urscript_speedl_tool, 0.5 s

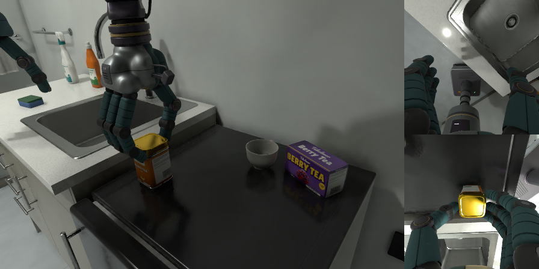R -155 305 591, 0 100 -1, -70 -1 -72, 75, tips 0 -51 231, 37 49 235, 0 53 234, -37 49 234. L -622 200 791, 0 100 0, 100 0 6, 202, tips 0 120 232, 37 -117 234, 0 -117 234, -37 -117 234. Camera 430, -3 45 89, 100 6 0

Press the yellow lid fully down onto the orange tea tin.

speedl(in_tool([0.002, -0.001, 0.013, 0.00, 0.00, 0.00]), a=5) # right
rq_move(171) # right
set_thumb([0.000, -0.041, 0.009]) # right
set_index([0.000, 0.021, 0.004]) # right
set_middle([0.000, 0.028, 0.005]) # right
set_ring([0.000, 0.019, 0.003]) # right
speedl(in_tool([0.000, 0.000, 0.000, 0.00, 0.00, 0.00]), a=5) # left
rq_move(0) # left
set_thumb([0.000, 0.000, 0.000]) # left
set_index([0.000, 0.000, 0.000]) # left
set_middle([0.000, 0.000, 0.000]) # left
set_ring([0.000, 0.000, 0.000]) # left
